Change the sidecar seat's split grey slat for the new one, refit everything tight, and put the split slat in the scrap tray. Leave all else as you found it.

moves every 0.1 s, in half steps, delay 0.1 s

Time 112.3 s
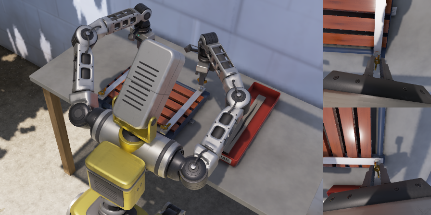C547 R549771538500600500533500594016e571730471 L483771583500600500427500568016e430716533

R502524502 L498524500
R502526502 L498526500
R500520500 L500520500
R500518500 L500518498
R500516500500506500500 L500516500500506500500
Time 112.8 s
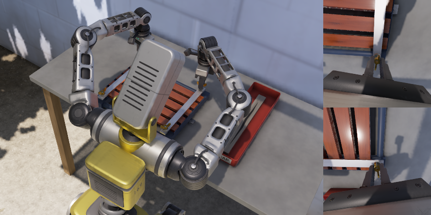C547 R549776538500600500533500594016e572733471 L482776583500600500427500568016e429718534

R500510500500532500500 L500510502500534500500
R500506502500564500500 L500504502500564500500
R500504502500586500500 L500504502500586500500
R500504502500598500500 L500504502500598500500
R500504500500602500500 L500504502500604500500
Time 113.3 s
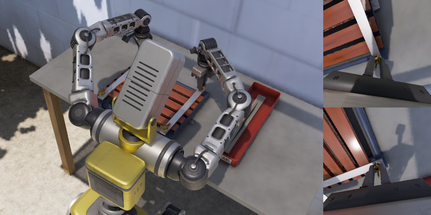C547 R549778538500600500575500567016e572733471 L482778583500600500469500595016e428720535

R500504500500604500500 L502504502500604500500
R500504500500604500500e498486496 L502504502500604500500
R500504500500602500500 L502504502500602500500
R500504498498594500500 L502504502500594500500
R500504498498580500500 L502504500500580500500
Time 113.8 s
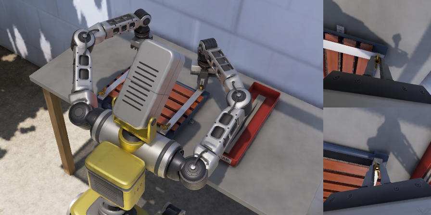C547 R549778538500600501598500478016e572730470 L482778583500600500559500581016e428723536

R500504498500548500500 L500504500500550500500
hold
hold
R500504498498500500500
hold
R500500500500500500500 L500500500
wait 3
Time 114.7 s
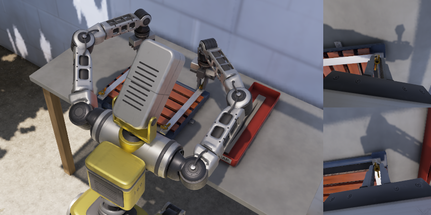C547 R549778538500600501587500451016e572729470 L482778583500600500580500560016e427724537

R500500500500500500540 L500500500500500500540
R500500500500500500540 L500500500500500500540
R500500500500500500540 L500500500500500500540
R500500500500500500515 L500500500500500500540
L500500500500500500540
L500500500500500500524
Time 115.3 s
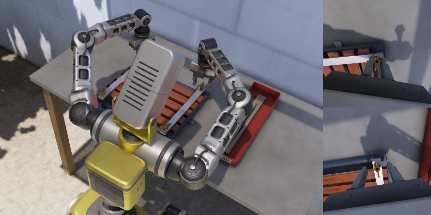C547 R549778538500600501587500451060e572729470 L482778583500600500580500560036e427724537

R498500500 L500500498
R480494497498500500500 L495496482500500496500
R455486493 L490490461502500492500
R443486487500490500500 L489490445503492490500
R443494485500480500500 L490498440503480490500
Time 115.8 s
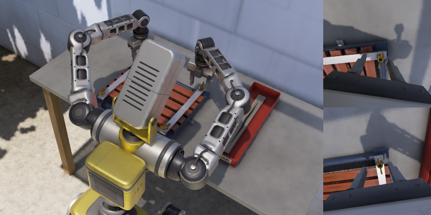C547 R545777538500600500587500451060e570728471 L481777579503600501580498560060e422723535

R454500507500474500500 L476502461502474494500
R466502536500472502500 L455502485498472498500
R493502553500472502500 L449500517496472498500
R521502553500472500500 L460500542496472498500
R542502532500472500500 L489502551498472500500
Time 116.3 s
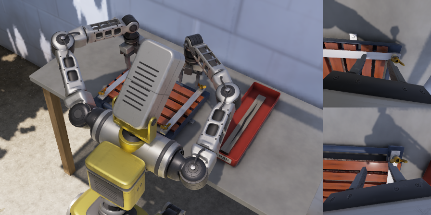C547 R535776542500600500596500472060e562729476 L474777572508600503564493576060e409723531

R550502501500472500500 L521502547498474500500
R548500465502472500500 L550500525498474500500
R532500438502474498500 L568500502498472500500
R506500428500474498500 L568500472500472500500
R480500431498474500500 L555498451500474498500
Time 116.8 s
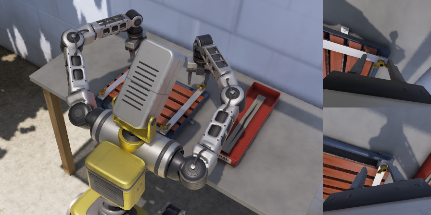C547 R545776540500600500600500498059e569730472 L480777580507600502542495590059e420722534

R457500458500472500500 L519498445498474498500
R447500489500472500500 L485500451498474498500
R453500523498472500500 L458500470498474498500e449504487
R469500548498472502500 L444500495496472498500e447512489
R497500556500474502500 L449502523496472498500
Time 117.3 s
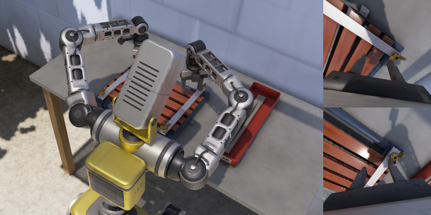C547 R536776532500600500597500523060e571729470 L483777569507600504519495598060e416719532

R525500547502474500500 L466500542498472500500
R549502517502472500500 L503500550498472500500
R559502484500472500500 L537500548498472500500
R553502455500474500500 L562500528498474500500
R538502436500474500500 L576500505500474500500
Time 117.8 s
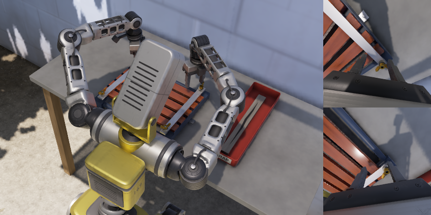C547 R543776540500600500588500547059e569731473 L479777578508600502492498600059e418720533

R512500433500472498500 L565500478500474500500
R481500445500472500500 L540500458498474498500
R454500475500472500500 L503498452498474498500
R446500505498474500500 L473498454498472498500
R454500533498474500500 L452500475498472498500
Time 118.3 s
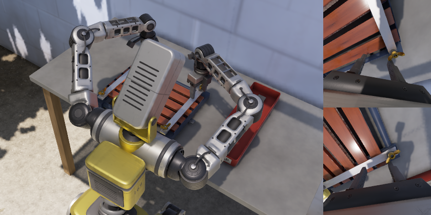C547 R543777526500600501573500568060e580731464 L491777573507600503468500595060e426717533

R473500550500472500500 L442502499498472498500
R509500548500472500500 L458500527496472500500
R540500536500474500500 L483500549496474500500
R563502510502474500500 L518500559498474500500
R571502482502472500500 L544502558500472500500
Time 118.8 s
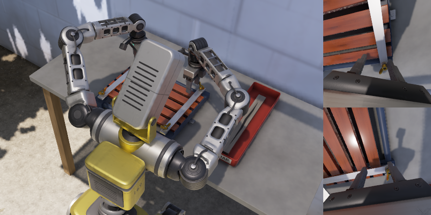C547 R541777536500600499554501584059e571732472 L481776575508600502445502583059e419717531

R560500458500472500500 L562500534500472500500
R539500444500474500500 L567500508498474500500e555526519
R499500446500474500500 L549498477498474498500e519524513
R468500460498474500500e513492483 L523500457500472498500e488502501
R447500485498472500500 L493498446500474498500
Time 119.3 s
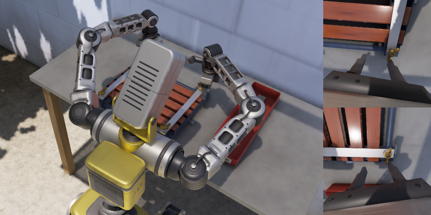C547 R552777527500600501530499595060e583733462 L495777581507600502425504566060e433721536

R443500511500472500500 L467498452498474498500
R458500533500472500500 L451500479496472498500
R487500549500472500500 L449500511498472498500
R525500549500472500500 L466502542496472502500
R552500539500472500500 L486502565496472504500
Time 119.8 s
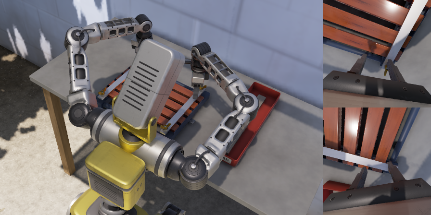C547 R542777530500600500505500600059e576733468 L487776573508600503411506545059e422719533

R569502512500474500500 L516502565498474502500
R565502486502474500500 L537500552500474498500
R543502481502482500500 L534500528500482496500e541516510
R517500491 L517500509e514512505
hold
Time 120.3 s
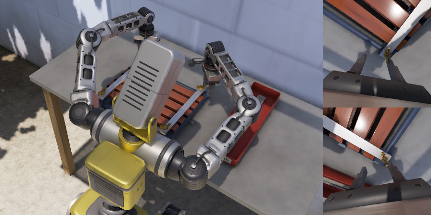C547 R556777533499600500481499598060e580734465 L490777587507600502403506523060e434722536

hold
R495500510 L488498499
R487500523 L476498497
R474502528 L465504490498500506500
R467504524 L465508482497500510500
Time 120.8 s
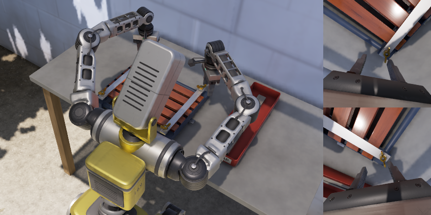C547 R555777535500600500481500598060e578735467 L488776587508600503403507523060e431722536

R473508514 L475510481497500510500
R482510505 L485512487496500508500
R492508502 L496508492
hold
hold
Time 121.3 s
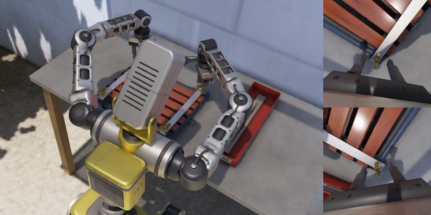C547 R549779538500600500481500598060e573735471 L483779583500600500403500523060e428721536

R500500500500500500460 L500500500500500500460
R500500500500500500460 L500500500500500500460
R500500500500500500460 L500500500500500500460
L500500500500500500481
hold
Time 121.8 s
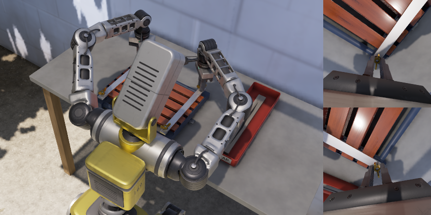C547 R549779538500600500481500598020e573735471 L483779583500600500403500523016e428721536

hold
hold
hold
R500500500500504500500 L500500500500504500500
R500500500500522500500 L500500500500522500500
R500500500500546500500 L500500500500546500500
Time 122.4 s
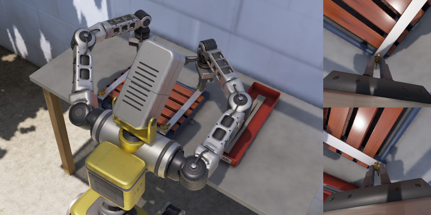C547 R549779538500600500482500598016e573735471 L483779583500600500403500524016e428721536

R500500500500570500500 L500500500500570500500
R500500500500588500500 L500500500500588500500
R500500500500596500500 L498500500500594500500
R500500500500596500500 L498500500500596500500
R500500500500596500500 L498500500500596500500
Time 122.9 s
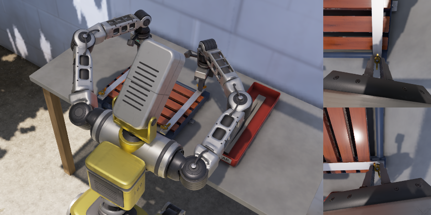C547 R549779538500600500547500588016e573734471 L483779583500600500438500578016e427723536

R498500498500596500500 L500500500500596500500
R498498498500596500500e498486498 L500500500502598500500
R498498498498594500500 L500500500502596500500
R498498498498584500500 L500500500500584500500
R498498498500572500500 L500500500500570500500
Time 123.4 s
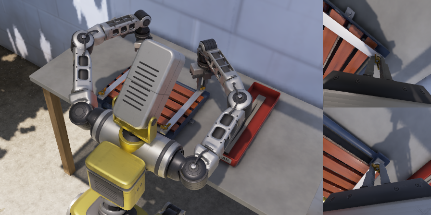C547 R549779538500600500598500520015e572732471 L483779583500600500522500598015e427725537

R498498498500556500500 L500500500500556500500
R498498498500542502500 L500500500500542500500
R496498498500524502500 L500500500500524500500e502494498
hold
hold
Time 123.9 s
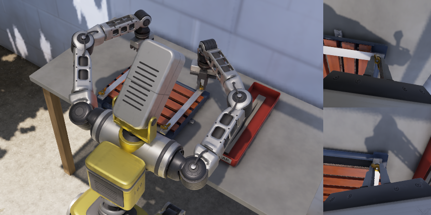C547 R549779538500600500597500474015e572731470 L483779583500600500562500578015e427726537

hold
R496498500500516500500 L500500500500524500500
R496498500500532500500 L500500500500544500500
R496498500500540500500 L500500500500552500500
R496498500500538500500 L500500500500550500500
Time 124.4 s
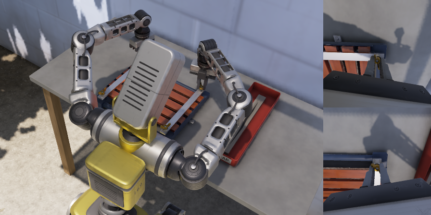C547 R549779538500600500593500463015e572731470 L483779583500600500574500567015e427725537

R496498500500524502500 L500500500500532500500
hold
hold
R496498500500502500530 L500500500500502500530
hold
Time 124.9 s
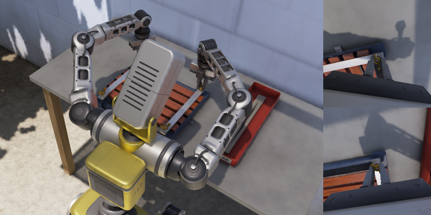C547 R549779538500600500585500447015e572731470 L483779583500600500587500549015e427726537

hold
hold
R502496500 L500496500
R500480500 L500484500
R498460494500494500500 L498468496500498500500
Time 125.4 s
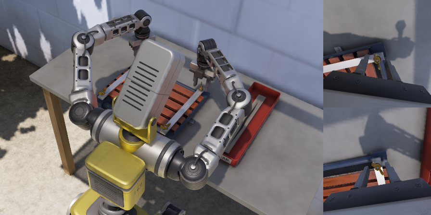C547 R549779538500600500585500447045e572731470 L483779583500600500588500548045e427726537

R480460471500468500500 L485460479500482500500
R465470446500438500500 L469464458500464500500
R454484429500420500500 L454478435500444500500
R449494423498414500500 L445492419500430500500
R447500423498412500500 L441500413500424500500
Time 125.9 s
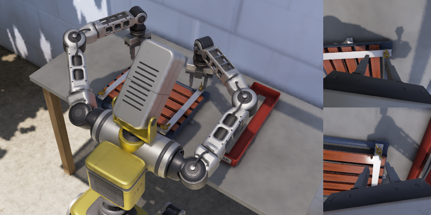C547 R542771528500600501599500483045e576726465 L477771574500600500573500569045e418721534

R447500423498412500500 L441500411500424500500e414512465
R447500421498412500500 L441500411498424500500e420522465
R447500421498412502500 L441500411498424500500
R447502421498412502500e510500491 L441502411498424500500
R447502423500412500500 L441500411498424500500
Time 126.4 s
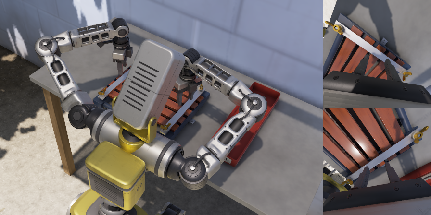C547 R528770507500600500579500562045e582727460 L461770551500600501511499599045e394725523

R445500423500412500500 L439500411498424500500
R447500423498412500500 L443502415498426502500
R449504425498416500500 L452514429498438502500
R454512431498424500500 L465526448498454500500
R469528456498450502500 L480532471498474500500
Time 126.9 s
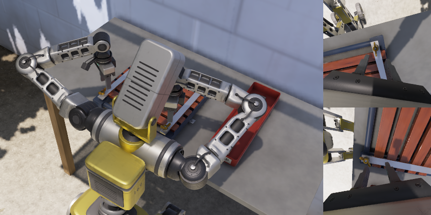C547 R514771486500600500508499600045e581728462 L446772528500600501447499585045e379738513

R487542483498480502500 L493534490
R500536498500496500500 L500526500
R500522500500500500500 L500516502
hold
hold
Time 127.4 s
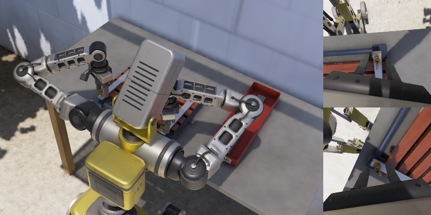C547 R510779480500600500484500599045e580733465 L444779524500600500437500578045e376746512

hold
R500500500500500500460 L500500500500500500460
R500500500500500500460 L500500500500500500460
R500500500500500500460 L500500500500500500460
R500500500500500500484 L500500498500500500484
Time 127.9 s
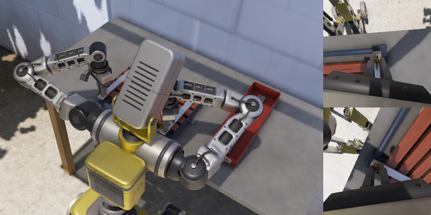C547 R510779480500600500485500599016e580733465 L444779525500600500437500578016e376746512

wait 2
R500500500500510500500 L500500500498510500500
R500500500500530500500 L500500500498530500500
R502500500500552500500 L500500500500552500500
R502500498500572500500 L500500500500572500500
R500500498500578500500e499472488 L500500498500578500500
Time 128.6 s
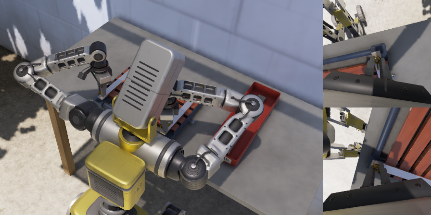C547 R510779480500600500505500600016e580731464 L444779525500600500455500589015e376746512

R500500498498570500500 L500500498500568500500
R500500498498556500500 L500500498500556500500
R500500498500546500500 L500500498500546500500
R500500498500532500500 L500500498500534500500
R500500498498518500500
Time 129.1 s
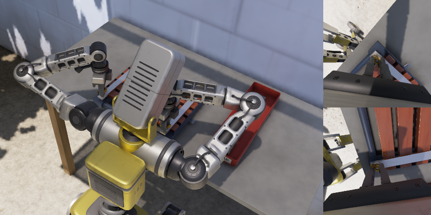C547 R510779480500600500554500584016e580726462 L444779525500600500505500600016e376746512

hold
hold
hold
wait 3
R500500498500504500528 L500500498500506500529
hold
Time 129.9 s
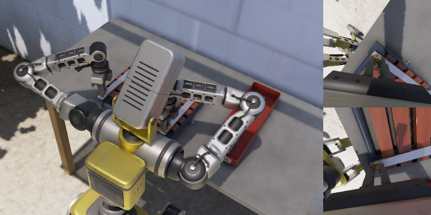C547 R510779480500600500562500579017e580726462 L444779525500600500514500599016e376746512

hold
hold
R500490502 L500492502
R500472500 L500478500
R508454494500500500508 L496460502500500500505
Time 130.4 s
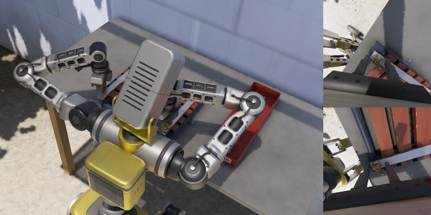C547 R510778480500600500563500578045e580725462 L444778524500600500517500599045e376745512

R521440485 L488442509
R529446482500500500516 L485446511500500500521
R525466484 L485466511
R521484487 L485482511
R519490487 L485488511
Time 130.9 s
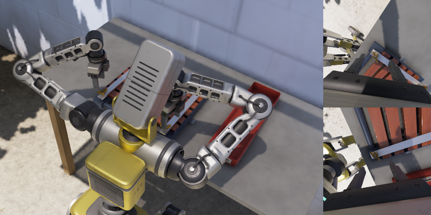C547 R515766477500600500563500577069e583721455 L441767526500600500517500599067e377741512

R519490487 L485488509
R519488487 L485486511e493494490
R519488487 L485486511e491486485
R521488487500500500515 L485486511500500500516e493480482
R531482480 L477480515e489478477
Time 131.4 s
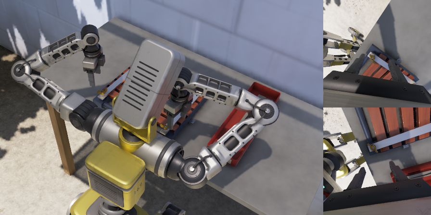C547 R520763473500600500563500577069e587721450 L437763529500600500517500599067e375741510

R542474471 L465472522e488470469
R546470467500500500506 L461470524500498500507e488472469
R540474472 L467474520e492476474
R531482480 L475480516e495480480
R517490489 L487488509
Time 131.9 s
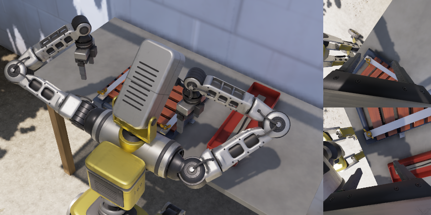C547 R531756466500600501563500577090e594722439 L428756534500600500516500599090e373734503

hold
hold
hold
hold
hold
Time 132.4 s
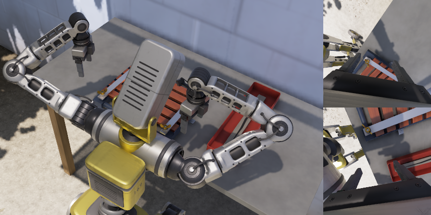C547 R533755465500600500563500578090e595722436 L427755536500600500516500599090e372733501

hold
hold
hold
hold
hold
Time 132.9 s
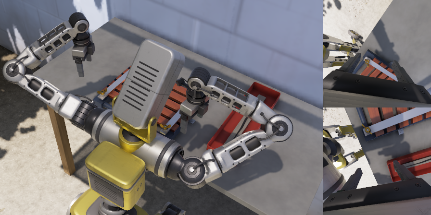C547 R533755465500600500563500577090e595722436 L427755535500600500516500599090e372733501

hold
hold
hold
hold
hold
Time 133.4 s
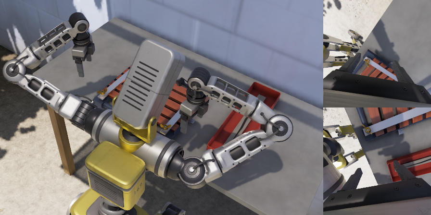C547 R533755465500600500563500577090e595722436 L427755535500600500516500599090e372733501

done
